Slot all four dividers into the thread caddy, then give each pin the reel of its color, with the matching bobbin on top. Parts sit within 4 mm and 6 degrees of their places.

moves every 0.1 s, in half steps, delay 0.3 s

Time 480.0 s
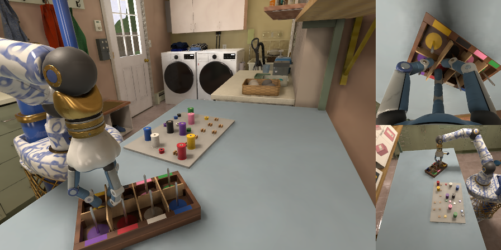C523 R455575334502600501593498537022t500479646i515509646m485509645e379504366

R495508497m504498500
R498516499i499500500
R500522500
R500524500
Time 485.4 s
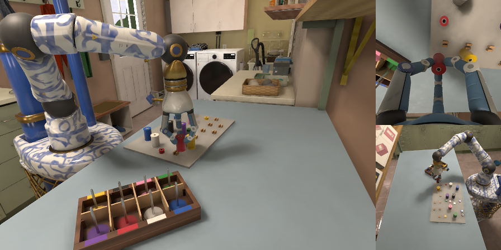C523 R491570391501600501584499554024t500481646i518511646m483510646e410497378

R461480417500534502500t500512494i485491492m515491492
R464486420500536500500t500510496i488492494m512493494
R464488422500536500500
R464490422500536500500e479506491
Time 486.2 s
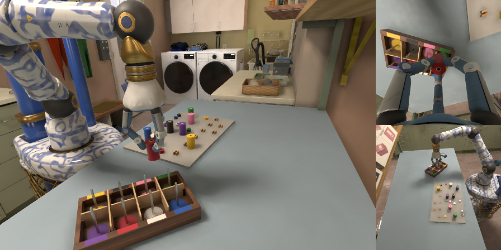C523 R475558356501600502600499510023t500481646i518511646m483510646e395495375

R465510424500526500500t500511495i488492494m512492494
R477520448498516500500i487492494
R487518472t500513494i485491492m514491492
R493510489t500511495i487492493m513492493
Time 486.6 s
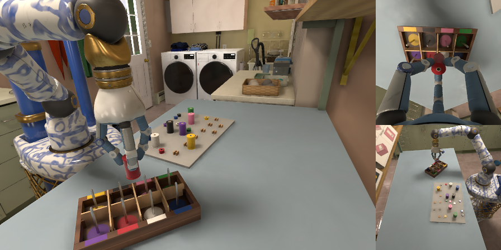C523 R467557338501600502599499484023t500481646i518511646m483510646e392498372

Rt500510496i488492494m512493494
R502500501
hold
R502500501
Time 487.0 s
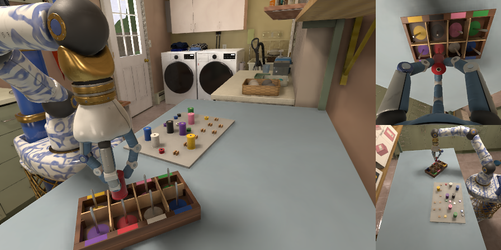C523 R463561330501600501597500477023t500482646i518511646m483510646e392500370

R502504501
R502510501
R502518501
R500528502
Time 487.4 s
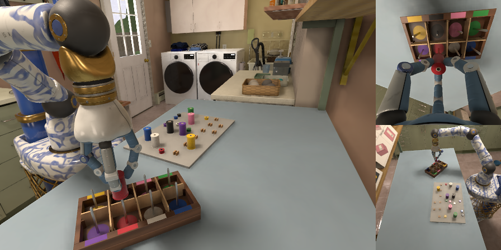C523 R464561330501600501597500477023t500481646i518510646m483510646e392500370

R500536500
R500538500502502500500
R500540500e497516486
R500542500500500500500e495516487
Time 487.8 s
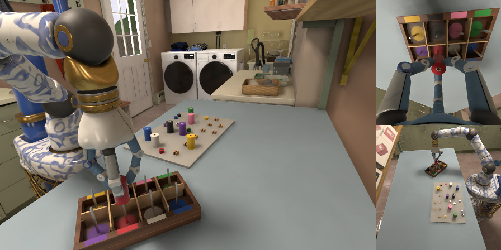C523 R464565331500600501597500478023t500481646i518510646m483510646e392501369

R500540500e497514488
R500532502
R500520502
R500508500
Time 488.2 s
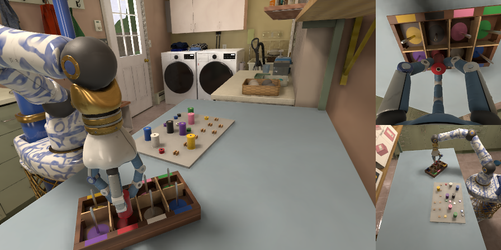C523 R464574330500600502597500477023t500481646i518510646m483510646e391504367

R500502500
hold
hold
hold
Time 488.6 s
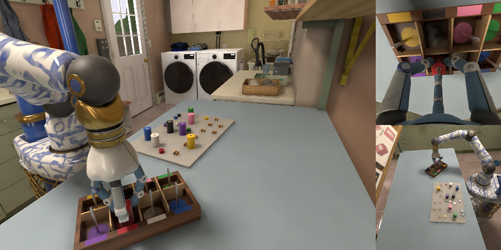C523 R464579330500600502597500477023t500481646i518510646m483510646e391505366

hold
R500500502
Rt500511495m511492494
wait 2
Rt500506497i494496497m506496497
R500502502t500501500i501500500m501500500
Rt500499500m500501500
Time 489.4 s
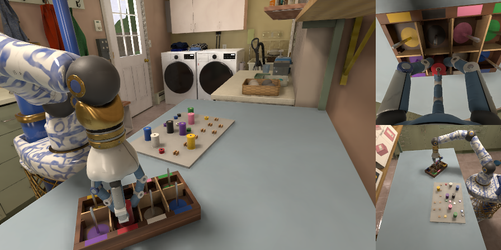C523 R464579330500600501597500477023t500481646i517510646m482509646e391505366

Rt500498500i502501500m499501500
Rt500498500i503501500m499501500
R500496500t500497499i504502500m498501499
R500478500t500491500i510505501m493505500
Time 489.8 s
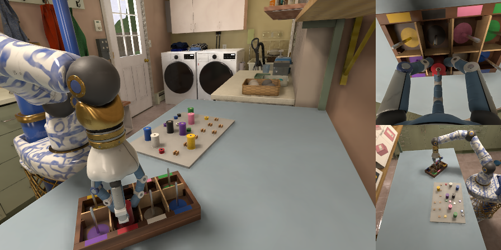C523 R464579331500600501597500477026t500480647i518511646m481510646e391505366

R501458504t500491500i512507501m492505500
R502442524500494500500i507504501m494504501
R503436547500488500500i502501500
R504450573500482500500e484464529
